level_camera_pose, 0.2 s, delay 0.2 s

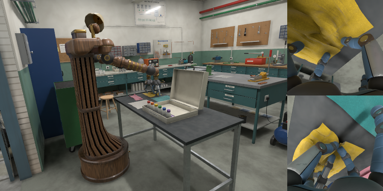R 143 547 2180, 0 100 0, -97 0 -26, 0, tips 0 2 176, 116 0 177, 0 21 175, -116 0 176. L 51 570 2350, 0 100 0, -93 0 -36, 48, tips 0 34 180, 145 0 157, 0 -34 180, -146 0 157. Base. Camera 590, -1 26 97, 100 5 0
R536637795500600500403500474000t500500500i500500500m500500500r500500500 L513643837500600500407500464048t500500500i500500500m500500500r500500500 B500500500

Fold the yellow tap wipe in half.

Rt500515489m500479488 L513643837500600500407500464007t500480491i495500504m500528486r507500506
